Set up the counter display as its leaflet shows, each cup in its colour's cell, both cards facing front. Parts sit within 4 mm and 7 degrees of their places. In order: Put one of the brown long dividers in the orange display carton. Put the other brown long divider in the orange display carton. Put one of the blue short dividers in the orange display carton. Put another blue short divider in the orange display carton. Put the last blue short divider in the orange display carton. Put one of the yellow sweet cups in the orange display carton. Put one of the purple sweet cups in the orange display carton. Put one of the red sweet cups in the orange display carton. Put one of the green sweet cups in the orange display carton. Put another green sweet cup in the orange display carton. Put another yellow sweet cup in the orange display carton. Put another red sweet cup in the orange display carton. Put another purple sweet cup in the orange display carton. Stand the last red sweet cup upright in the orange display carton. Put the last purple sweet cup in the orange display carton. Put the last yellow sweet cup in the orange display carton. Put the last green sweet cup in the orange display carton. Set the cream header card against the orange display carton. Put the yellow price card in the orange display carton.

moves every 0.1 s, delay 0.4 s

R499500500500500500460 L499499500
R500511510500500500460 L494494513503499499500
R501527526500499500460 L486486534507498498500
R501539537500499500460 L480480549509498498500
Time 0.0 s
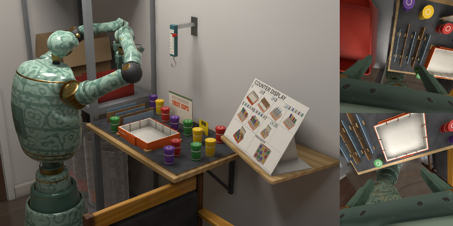C521 R445674820500600500555501417110e458647756 L432680907500600500556500417110e365641931

R501542541500499500464 L477479552510498498500
R502542540501498500500 L475478550512498498500
R502542539 L473477548512498497500
R502542539501499500500 L472478548512498498500
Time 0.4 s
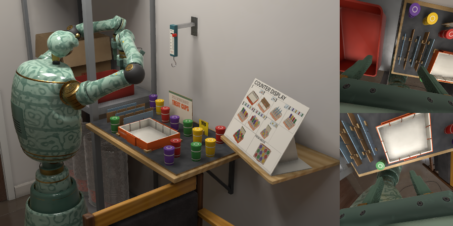C521 R446684829500600500556500417032e462651764 L428675920503600508557505418110e359639935

R502542540501499500500 L470479548513498498500e472501511
R502542540501498499500 L468478547514499498500
R502542540 L466478545514500497500
R502542539501499499500 L464478542514500497500e464501507
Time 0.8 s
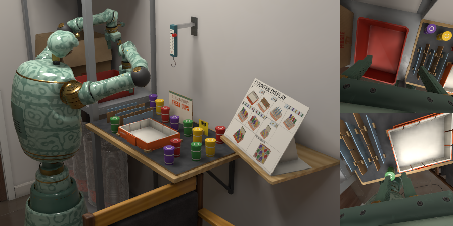C521 R447702846499600499558500418026e467659779 L417666940506597525560516422110e346636939

R502542539501499500500 L462478541514500497500
R502539537501499500500 L460478538514500497500
R502534534501499499500 L458479536515500497500
R502523523501499499500 L456480533515501496500
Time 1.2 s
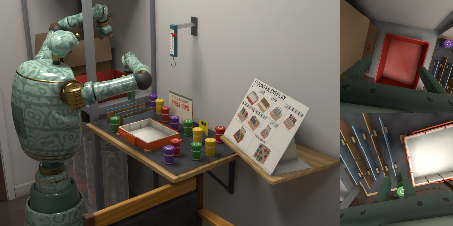C521 R448720863500600499559500419026e467669795 L402657960510590543562528427110e331638944

R501510510 L454480530515501496500
L452481527514501495500
L451482523514502495500
L449484520513503494500e465535503
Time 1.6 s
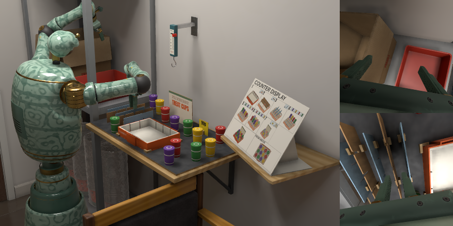C521 R449734877499600499560499420026e464676807 L385648976515578561563540433110e315644947

L448485517513503494500
L447487513512502494500
L446488508511503493500
L445491504510504493500
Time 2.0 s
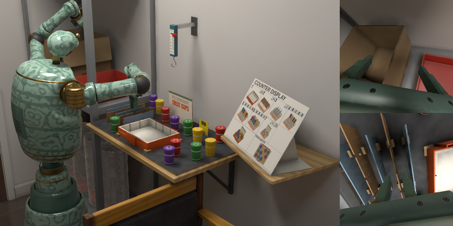C521 R449735877500600500560500420026e464677808 L364640986523563574565547440110e299657949

L444493501509504493500
L445496498508504493500
L446498494507504493500e473533482
Re500504500 L446502490506505494500e475531479
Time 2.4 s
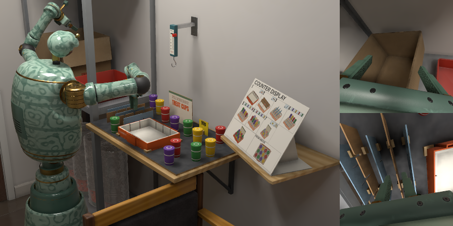C521 R449734877500600500560500420026e464677807 L341636991533547582567550445110e285672946

L446505486505505495500e477529478
L448512483503505497500e483528480
L452517481501505499500e483526477
L460525481498503503500e483522476
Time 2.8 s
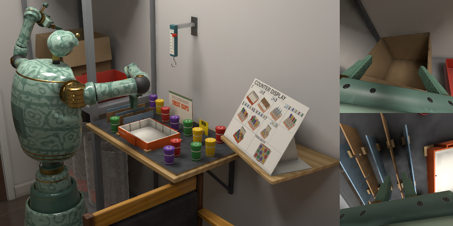C521 R449734877500600500560500420026e464677807 L317635988542534584568549446110e273686938

L471532482496501508500
L485529487495500509500
L496519493496500507500
L500509497
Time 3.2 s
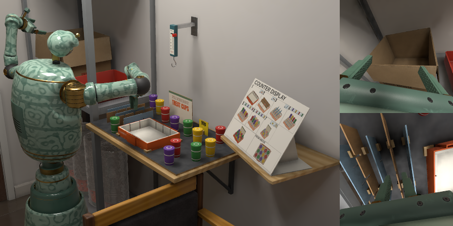C521 R449734877500600500560500420026e464678807 L297643981548531582565550443110e265697928

L500503500499500501500
hold
L500500500
hold
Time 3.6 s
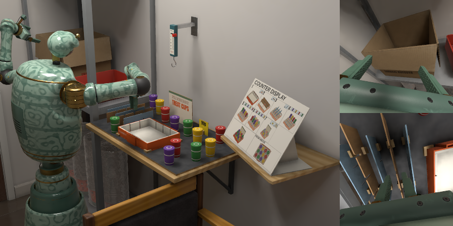C521 R449734877500600500560500420026e464678807 L293652977544540580560553441110e262701923

R500509500
R501523501
R501531501
R501532500
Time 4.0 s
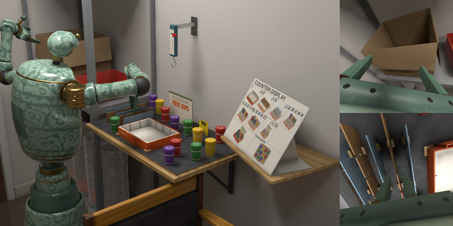C521 R449734877500600500560500420026e464678808 L293652977544540580560553440110e262701922

R500525499
R500514499
R500505500
hold
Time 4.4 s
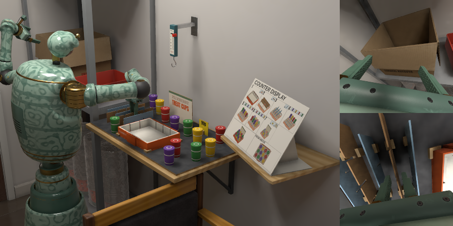C521 R450746878500600499560500420026e464685808 L293652977544540580560553440110e262701922

hold
R500500499500500500474
hold
hold
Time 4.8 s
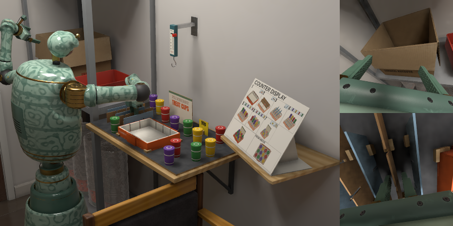C521 R450750878500600500560500420026e464687808 L293652977544540580560553440110e262701922

hold
R500496500
R500482500
R500467500
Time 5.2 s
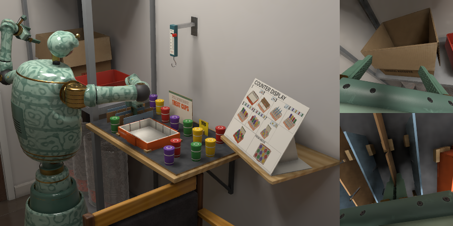C521 R450750878500600500560500420003e464687808 L293652977544540580560553440110e262701923

R500460499
R501460498500501500500
R503461493500506500500
R506463488500511500500
R510472482500515500500e505489481
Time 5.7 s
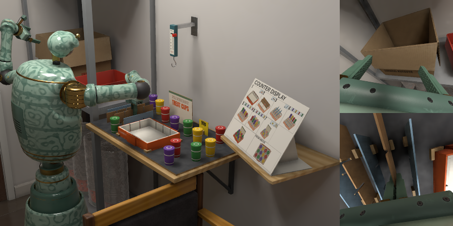C521 R450741878500600500560500420003e464680808 L293652977544540580560553440110e262701923

R511482478500518500500
R512491477500520500500
R513496477499520500500
R513499477499520500500
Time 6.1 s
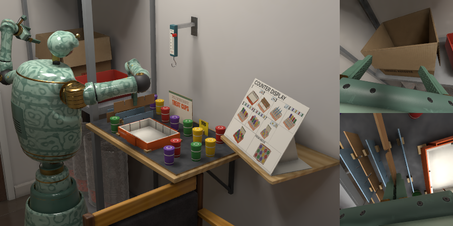C521 R452725874500600501551500414003e465672802 L293652977544540580560553440110e262701922

R512500477500519500500
R512501477500519500500
R512501477500520499500
R512501477500520499500
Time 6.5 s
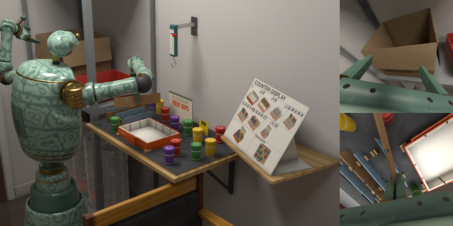C521 R457721864500600500524500403003e468672792 L293652977544540580560553440110e262701922

R512501476499520500500
R512501476499520500500
R512501477500519500500
R512501477500519500500
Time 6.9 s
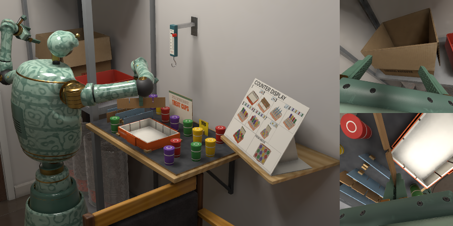C521 R462722855502600501495501400003e469673782 L293652977544540580560553440110e262701922

R512501477500520500500
R512501477499520499500
R512501477499520499500e497505479
R512501477500520500500e497508479
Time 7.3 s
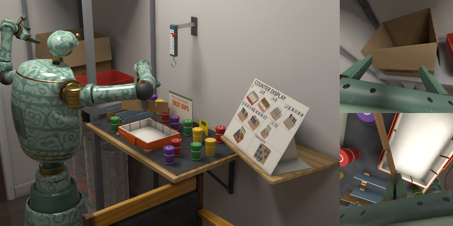C521 R467722845501600500467500406003e469675772 L293652977544540580560553440110e262701922

R512503476500519500500
R512510477499519500500
R510516480499517500500
R506519487500511500500
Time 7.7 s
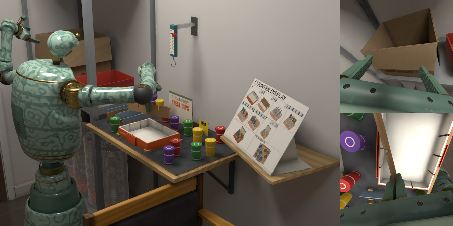C521 R472723835502600499440500420003e468677763 L293652977544540580560553440110e262701922

R503516494
R500509499500501499500
hold
R499499500500500500500
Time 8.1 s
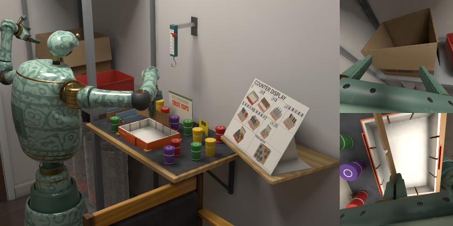C521 R477728826501600498421500438003e466681756 L293652977544540580560553440110e262701922

hold
R500501500
R500508501
R500513501
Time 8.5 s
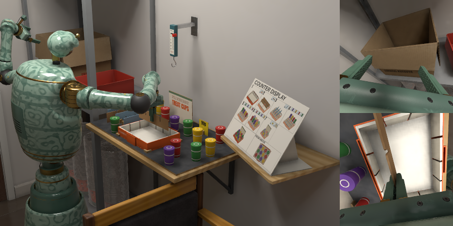C521 R477731825502600498420500440003e466682755 L293652977544540580560553440110e262701922

R500512501
R500509500
R500507500
R500506500
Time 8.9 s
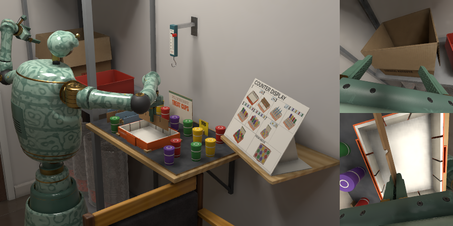C521 R477734825502600498420500440003e466683756 L293652977544540580560553440110e262701922

hold
R499501501
R499503501
R499504500
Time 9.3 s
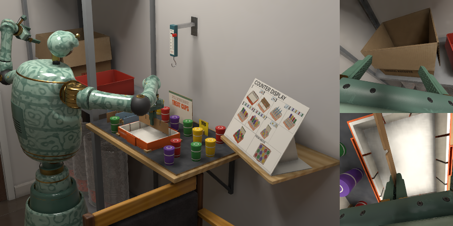C521 R478738825502600498420500440003e466685756 L293652977544540580560553440110e262701922

R500503500
hold
hold
R499501499
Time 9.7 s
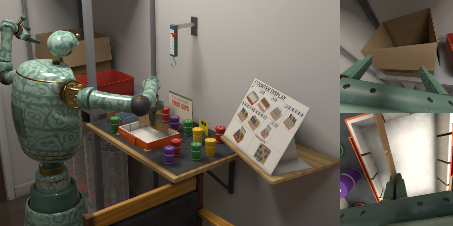C521 R477739826502600498420500440003e466686756 L293652977544540580560553440110e262701922

R500508499501500501500
R500516499502500502500
R500520499
R500518499
